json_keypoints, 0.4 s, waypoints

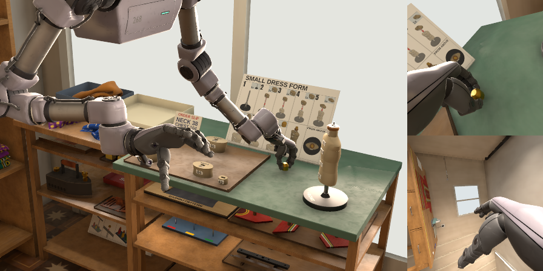R 381 -298 401, 80 -52 -32, 58 49 65, 96, tips 15 -12 123, 26 105 124, 5 106 125, -16 106 122, -40 102 103. L 259 572 31, 0 0 -100, -37 -93 0, 19, tips 15 -30 124, 22 -65 125, 5 -64 124, -11 -40 60, -27 -38 54. Base. Camera 937 -1163 896, -47 80 -38, 86 52 2
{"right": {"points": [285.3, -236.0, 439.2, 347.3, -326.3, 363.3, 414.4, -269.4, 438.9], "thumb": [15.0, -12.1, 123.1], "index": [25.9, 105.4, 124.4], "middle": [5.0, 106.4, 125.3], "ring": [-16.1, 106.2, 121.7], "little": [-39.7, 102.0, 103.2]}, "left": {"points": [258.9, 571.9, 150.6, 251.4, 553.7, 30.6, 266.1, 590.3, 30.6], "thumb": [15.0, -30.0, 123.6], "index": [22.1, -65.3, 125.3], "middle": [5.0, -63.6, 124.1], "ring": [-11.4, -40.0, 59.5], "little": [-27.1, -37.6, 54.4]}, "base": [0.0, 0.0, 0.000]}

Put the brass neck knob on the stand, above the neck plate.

{"right": {"points": [285.5, -235.8, 439.5, 347.2, -326.1, 363.3, 414.5, -269.3, 438.8], "thumb": [15.0, -12.0, 123.1], "ring": [-16.1, 106.2, 121.8]}, "left": {"points": [259.4, 571.3, 187.2, 254.6, 560.0, 67.2, 263.7, 582.7, 67.2], "thumb": [16.8, -44.3, 119.4], "index": [21.1, -55.4, 122.2], "middle": [5.0, -58.1, 122.2], "ring": [-11.4, -41.0, 56.5], "little": [-27.1, -38.6, 53.1]}, "base": [0.1, 0.1, 0.000]}
